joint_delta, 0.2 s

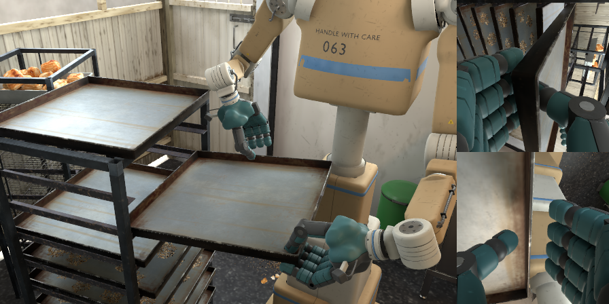R joints -28 39 136 -120 106 14, 134 -280 1003, -25 33 -91, -96 -22 18, 37, tips 0 -33 180, 43 29 183, 14 29 183, -14 29 183, -43 29 183. L joints 21 9 66 75 -85 89, 515 37 985, 1 -91 -42, 3 -42 91, 0, tips 0 1 175, 43 -21 183, 14 -21 183, -14 -21 183, -43 -21 183. Torso joints 723. Camera 1223 301 1594, -76 -47 -44, -53 85 0

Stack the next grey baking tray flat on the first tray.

R482458498430499474492t500504500i500496500m500496500r500496500l500496500 L497501502507503501500t500491495i500510497m500508497r500510497l500510497
